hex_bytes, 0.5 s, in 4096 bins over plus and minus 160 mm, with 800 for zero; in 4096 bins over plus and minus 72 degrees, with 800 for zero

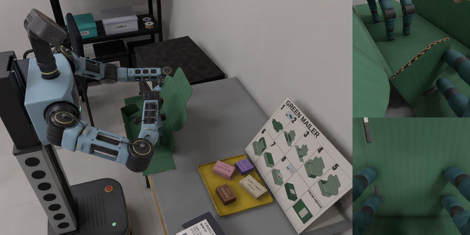R -116 1019 1023, 0 100 1, -28 -1 96, 72, tips 19 -44 131, 19 44 131, -19 45 131, -19 -45 131. L -121 996 1196, -25 31 -92, -97 0 26, 70, tips 19 42 131, 19 -44 131, -19 -39 131, -19 39 131. Base. Camera 1815, -1 66 75, 100 2 0

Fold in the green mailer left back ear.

8008008008008008005758008008008008008008008008008008008008217D385689480A7D29428007B480280086C7FF80084F7F48007B17F4800800800
